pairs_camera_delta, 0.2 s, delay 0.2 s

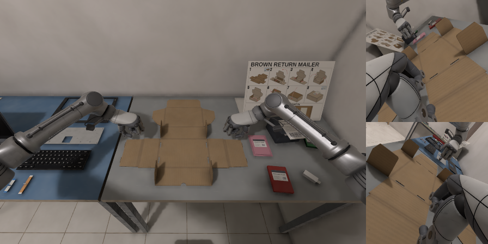R 215 67 756, -17 66 73, -98 -12 -12, 7, tips 15 23 122, 22 45 69, 6 47 80, -11 43 71. L -208 64 757, 18 67 72, -98 12 13, 9, tips 15 -21 122, 22 -45 69, 6 -47 80, -11 -43 71. Base. Head 0 47. Camera 658, 0 -68 -73

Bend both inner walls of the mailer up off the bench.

R: position x=+47 y=+55 z=-16 rotation rx=-0.4 ry=-0.1 rz=-0.1 grip=+1 thumb thumb_x=+0 thumb_y=+1 thumb_z=+0 index index_x=+0 index_y=+0 index_z=+0 middle middle_x=+0 middle_y=+0 middle_z=+0 ring ring_x=+0 ring_y=+0 ring_z=+0 | L: position x=-47 y=+55 z=-16 rotation rx=-0.4 ry=+0.2 rz=+0.1 grip=+1 thumb thumb_x=+0 thumb_y=+1 thumb_z=+0 index index_x=+0 index_y=+0 index_z=+0 middle middle_x=+0 middle_y=+1 middle_z=+1 ring ring_x=+0 ring_y=+0 ring_z=+0 | base forward=+0 left=+0 turn_left=+0.0
